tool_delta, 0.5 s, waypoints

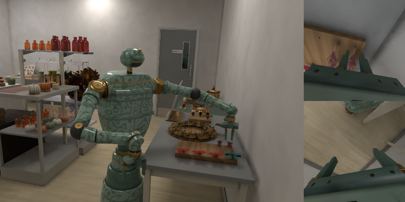R -67 654 1068, 0 100 0, 79 0 61, 110. L 579 586 1497, -6 97 -25, 98 0 -21, 30. Base. Camera 683, 1 22 98, 100 -4 0

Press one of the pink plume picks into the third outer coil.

R500500500 L505500545500500500500 B500500500
